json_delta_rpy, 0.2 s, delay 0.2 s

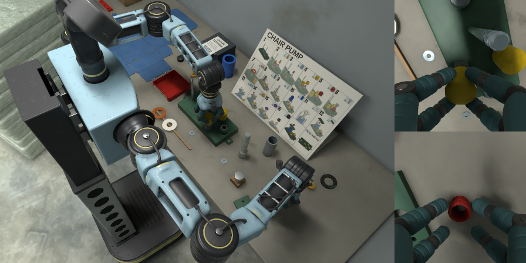R 381 -477 52, 0 1 -100, 91 -42 0, 26, tips 19 -21 131, 19 21 131, -19 20 131, -19 -21 131. L 361 -99 102, 0 0 -100, 96 -28 0, 8, tips 19 12 130, 19 -12 130, -19 -12 130, -19 13 130. Base. Camera -36 -631 999, 30 46 -83, 84 -54 0

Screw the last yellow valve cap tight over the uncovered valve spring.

{"left": {"position": {"x": -0.3, "y": 0.6, "z": -6.0}, "grip": 0.00}}
